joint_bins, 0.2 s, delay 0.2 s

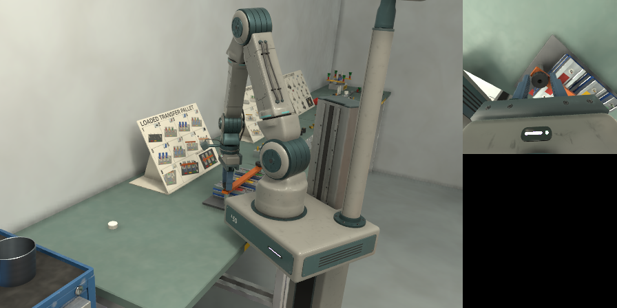R joints 77 21 -16 143 20 18 -94, 52 -300 95, 0 1 -100, -29 -96 -1, 42. Torso joints 601. Base. Camera 806 856 691, -52 -79 -33, -85 53 7

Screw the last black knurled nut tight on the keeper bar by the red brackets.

145 127 146 128 108 127 64 96 128 128 128 128
